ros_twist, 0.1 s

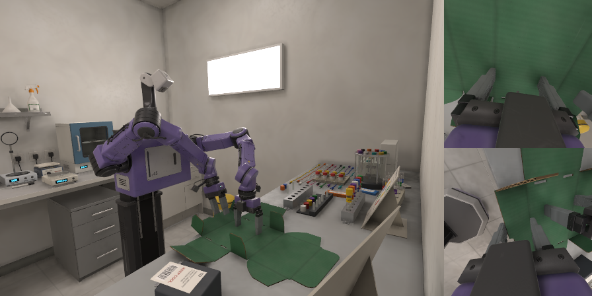R 402 75 839, 34 0 -94, 94 -9 34, 51. L 545 66 815, 0 0 -100, -100 10 0, 93. Base. Camera 1050 -680 1262, -63 76 -14, 77 64 -4

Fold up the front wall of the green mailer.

right_twist: {linear: {x: 0.024, y: -0.010, z: 0.048}, angular: {x: 0.59, y: 0.01, z: 0.19}}
right_gripper: {position: 0.036}
left_twist: {linear: {x: 0.000, y: 0.000, z: 0.000}, angular: {x: 0.00, y: 0.00, z: 0.00}}
left_gripper: {position: 0.094}
cmd_vel: {linear: {x: 0.000, y: 0.000}, angular: {z: 0.00}}
